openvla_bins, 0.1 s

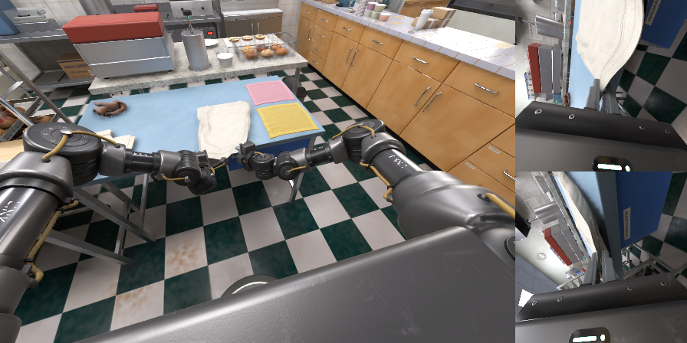R -85 -96 759, -52 -38 76, 11 86 50, 6. L -227 -66 736, -22 -47 85, 12 86 50, 7. Base. Head -14 52. Camera 1412, 0 -62 -78

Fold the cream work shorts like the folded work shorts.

128 123 122 121 130 127 14 128 123 122 121 130 126 17 128 128 128 128 128
